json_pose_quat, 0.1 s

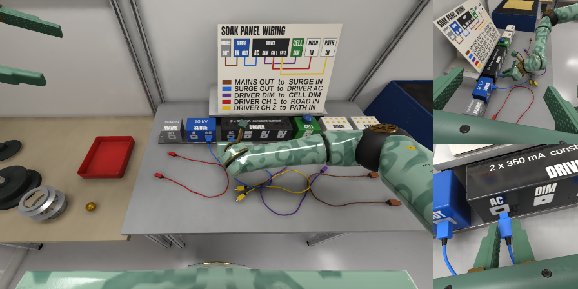R 525 -60 58, 78 -3 -63, -2 -100 3, 17. L 421 287 432, 23 -89 -39, -96 -16 -22, 110. Base. Head 0 52. Camera 123 0 564, 62 0 -79, 0 -100 0
{"right": {"position": [0.525, -0.060, 0.058], "rotation": [0.016, 0.902, -0.002, 0.431], "gripper": 0.017}, "left": {"position": [0.421, 0.287, 0.432], "rotation": [0.283, 0.595, -0.585, 0.473], "gripper": 0.110}, "base": [0.000, 0.000, 0.000], "head": [-0.001, 0.908]}

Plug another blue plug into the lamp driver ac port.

{"right": {"position": [0.526, -0.059, 0.058], "rotation": [0.015, 0.902, -0.001, 0.431], "gripper": 0.000}, "left": {"position": [0.422, 0.287, 0.432]}}
